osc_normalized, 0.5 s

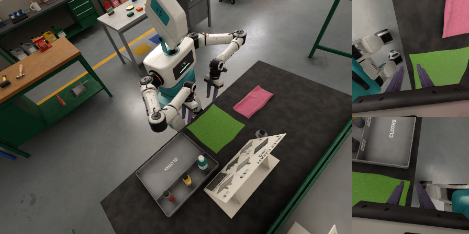R 262 -208 85, -5 -32 -95, -98 19 -2, 44. L 309 31 83, -4 -27 -96, 98 -19 2, 44. Base. Camera 779 -655 1044, -49 35 -80, 77 60 -21

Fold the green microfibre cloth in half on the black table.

[0.088, -0.013, -0.233, 0.000, 0.000, 0.000, 0.31, 0.096, -0.005, -0.224, -0.005, -0.002, 0.000, 0.31, 0.000, 0.000, 0.000]
